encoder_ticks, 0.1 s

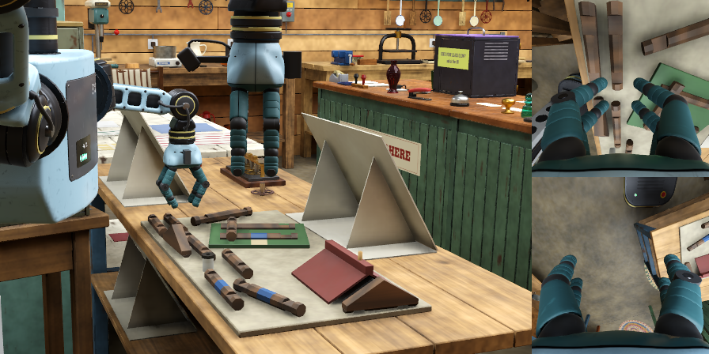R joints -8 132 30 115 -45 86 128, 376 -257 349, 0 0 -100, 0 100 0, 112, tips 19 -66 131, 19 66 131, -19 66 131, -19 -66 131. L joints 95 127 -104 107 -96 81 1, 205 599 91, 0 0 -100, 94 35 0, 33, tips 19 25 131, 19 -25 131, -19 -25 131, -19 24 131. Torso joints 671. Base. Camera 384 -1210 516, 1 98 -20, 100 0 1
1953,3555,2385,3353,1536,3029,3502,112,19,-66,131,19,66,131,-19,66,131,-19,-66,131,3134,3491,863,3261,956,2973,2062,33,19,25,131,19,-25,131,-19,-25,131,-19,24,131,671,0,0,2048

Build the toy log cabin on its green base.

1953,3555,2385,3353,1536,3029,3502,112,19,-66,131,19,66,131,-19,66,131,-19,-66,131,3132,3499,866,3261,956,2977,2062,34,19,25,131,19,-25,131,-19,-24,131,-19,24,131,671,0,0,2048
